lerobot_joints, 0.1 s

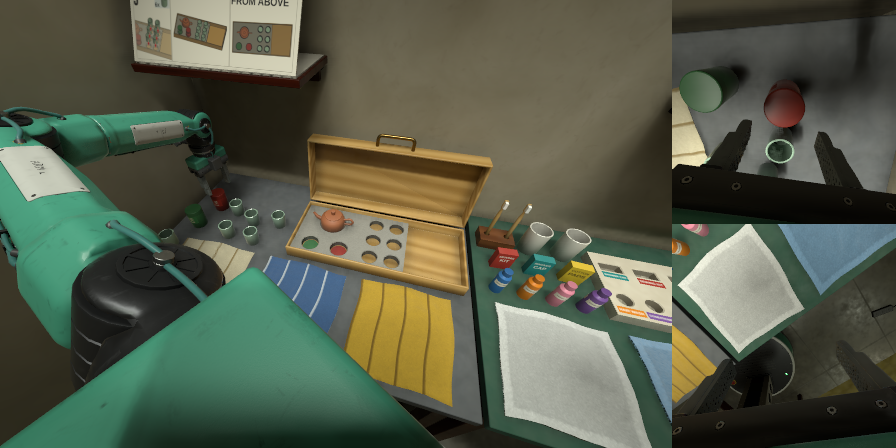R joints 107 60 -93 113 -77 98 -126, 512 -300 306, 0 0 -100, 0 -100 0, 110. L joints 58 99 -78 76 -80 73 -102, 347 812 104, -1 -1 -100, 98 22 -1, 69. Torso joints 635. Base. Head 43 46. Camera 111 56 629, 51 47 -72, 68 -73 0
{"right_j1.pos": 107.1, "right_j2.pos": 59.7, "right_j3.pos": -92.7, "right_j4.pos": 112.9, "right_j5.pos": -77.2, "right_j6.pos": 97.7, "right_j7.pos": -126.1, "right_grip.pos": 100, "left_j1.pos": 58.1, "left_j2.pos": 99.3, "left_j3.pos": -78.3, "left_j4.pos": 75.8, "left_j5.pos": -79.8, "left_j6.pos": 72.5, "left_j7.pos": -101.8, "left_grip.pos": 63, "t1.pos": 634.7, "forward.pos": 0.0, "left.pos": 0.0, "turn_left.pos": 0.0, "pan.pos": 42.9, "tilt.pos": 45.9}

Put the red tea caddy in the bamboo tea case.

{"right_j1.pos": 107.1, "right_j2.pos": 59.7, "right_j3.pos": -92.7, "right_j4.pos": 112.9, "right_j5.pos": -77.2, "right_j6.pos": 97.8, "right_j7.pos": -126.1, "right_grip.pos": 100, "left_j1.pos": 57.7, "left_j2.pos": 98.8, "left_j3.pos": -78.5, "left_j4.pos": 72.4, "left_j5.pos": -78.8, "left_j6.pos": 72.7, "left_j7.pos": -103.8, "left_grip.pos": 63, "t1.pos": 634.7, "forward.pos": 0.0, "left.pos": 0.0, "turn_left.pos": 0.0, "pan.pos": 42.9, "tilt.pos": 45.9}
